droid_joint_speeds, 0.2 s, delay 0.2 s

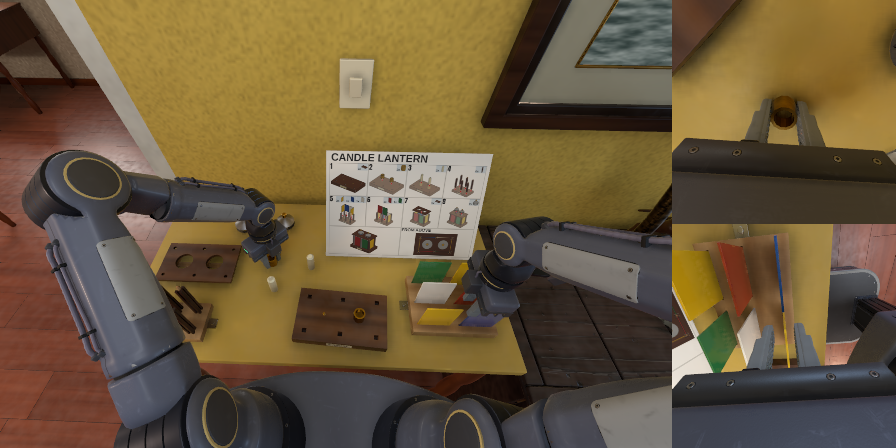R joints 7 4 1 130 -27 48 -77, 308 -264 955, 0 0 -100, -100 0 0, 22. L joints 19 49 23 100 -55 48 -92, 476 207 816, -1 0 -100, 74 -67 -1, 27. Torso joints 520. Base. Camera 48 4 1528, 62 3 -78, 5 -100 0

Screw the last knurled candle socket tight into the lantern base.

[0.00, 0.00, 0.00, 0.00, 0.00, 0.00, 0.00, 0.80, -0.10, -0.25, -0.02, 0.10, 0.21, 0.05, 0.54, 0.82, 0.000, 0.000, 0.000, 0.00]
